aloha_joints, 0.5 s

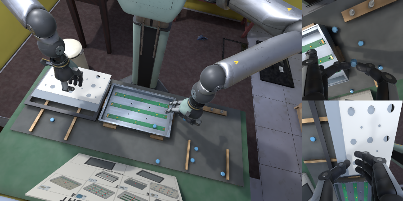R joints 109 48 -121 120 -69 3 -20, 450 -242 946, 1 0 -100, -100 0 -1, 10, tips 0 -15 145, 23 13 146, 0 13 146, -23 13 146. L joints 101 51 -115 114 -73 -1 37, 467 273 920, 0 2 -100, 42 91 1, 11, tips 0 17 129, 23 -91 139, 0 -12 131, -23 -82 142. Torso joints 768. Base. Camera 792 114 1608, -48 -1 -88, -21 97 11
[1.764, 0.889, -2.014, 1.989, -1.267, -0.017, 0.642, 0.09, 0.000, 0.017, 0.129, 0.023, -0.091, 0.139, 0.000, -0.012, 0.131, -0.023, -0.082, 0.142, 1.910, 0.833, -2.115, 2.100, -1.203, 0.045, -0.352, 0.08, 0.000, -0.015, 0.145, 0.023, 0.013, 0.146, 0.000, 0.013, 0.146, -0.023, 0.013, 0.146, 0.768, 0.000, 0.000, 0.000]

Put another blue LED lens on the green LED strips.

[1.690, 0.615, -1.941, 1.988, -1.262, -0.034, 0.910, 0.00, 0.000, 0.014, 0.127, 0.023, -0.092, 0.139, 0.000, -0.006, 0.128, -0.023, -0.082, 0.142, 1.906, 0.832, -2.117, 2.099, -1.200, 0.041, -0.352, 0.08, 0.000, -0.015, 0.145, 0.023, 0.014, 0.146, 0.000, 0.014, 0.146, -0.023, 0.014, 0.147, 0.771, 0.000, 0.000, 0.000]
